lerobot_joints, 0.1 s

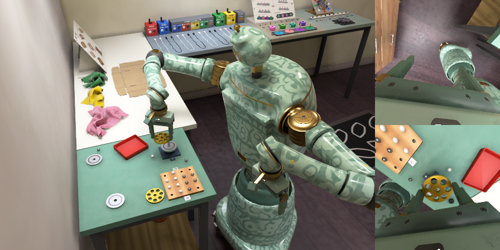R joints 118 47 -99 119 131 -104 57, 455 -184 116, 0 0 -100, 73 -68 0, 71. L joints 87 84 -58 144 151 -128 107, 313 320 136, -9 0 -100, 0 -100 0, 110. Torso joints 213. Base. Camera 843 780 924, -38 -71 -59, -87 50 -4
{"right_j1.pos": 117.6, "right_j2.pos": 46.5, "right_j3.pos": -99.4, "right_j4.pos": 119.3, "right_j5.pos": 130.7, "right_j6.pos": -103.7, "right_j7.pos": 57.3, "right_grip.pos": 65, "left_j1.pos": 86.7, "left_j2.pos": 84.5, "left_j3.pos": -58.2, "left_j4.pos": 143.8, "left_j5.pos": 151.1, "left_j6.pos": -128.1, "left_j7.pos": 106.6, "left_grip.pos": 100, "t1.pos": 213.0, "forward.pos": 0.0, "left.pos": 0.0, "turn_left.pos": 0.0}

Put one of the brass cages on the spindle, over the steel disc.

{"right_j1.pos": 118.0, "right_j2.pos": 48.9, "right_j3.pos": -99.8, "right_j4.pos": 123.1, "right_j5.pos": 130.4, "right_j6.pos": -103.4, "right_j7.pos": 59.0, "right_grip.pos": 56, "left_j1.pos": 86.7, "left_j2.pos": 84.5, "left_j3.pos": -58.2, "left_j4.pos": 143.8, "left_j5.pos": 151.1, "left_j6.pos": -128.1, "left_j7.pos": 106.6, "left_grip.pos": 100, "t1.pos": 213.1, "forward.pos": 0.0, "left.pos": 0.0, "turn_left.pos": 0.0}
